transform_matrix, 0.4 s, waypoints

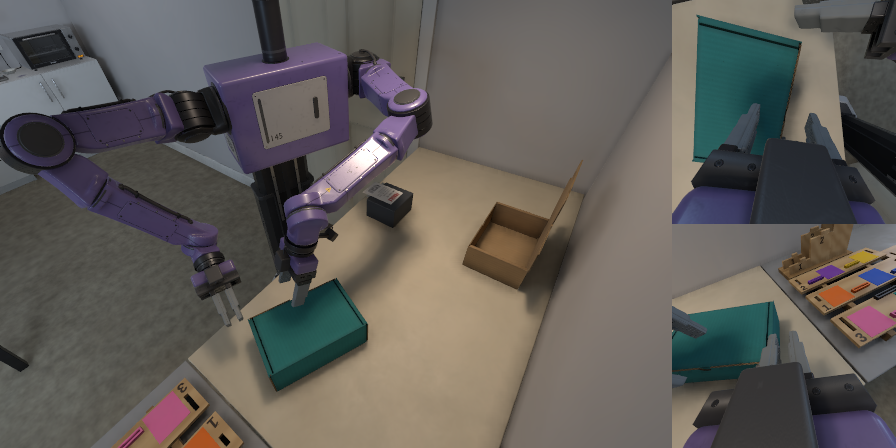R 438 -329 116, 91 2 -41, 3 -100 1, 16. L 442 -188 126, -1 -31 -95, -100 0 1, 66. Base. Camera 890 -283 725, -66 33 -68, 49 87 -6
right matrix: 0.412 0.026 0.911 0.438 0.020 -1.000 0.019 -0.329 0.911 0.010 -0.413 0.116; gripper: 0.016
left matrix: 0.005 -1.000 -0.006 0.442 -0.952 -0.003 -0.307 -0.188 0.307 0.008 -0.952 0.126; gripper: 0.066
base: 0.000 0.000 0.000

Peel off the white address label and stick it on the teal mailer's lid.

right matrix: 0.407 0.026 0.913 0.433 0.021 -1.000 0.019 -0.328 0.913 0.011 -0.408 0.119
left matrix: 0.002 -1.000 0.001 0.438 -0.951 -0.002 -0.308 -0.188 0.308 0.000 -0.951 0.129
base: -0.090 -0.004 0.091
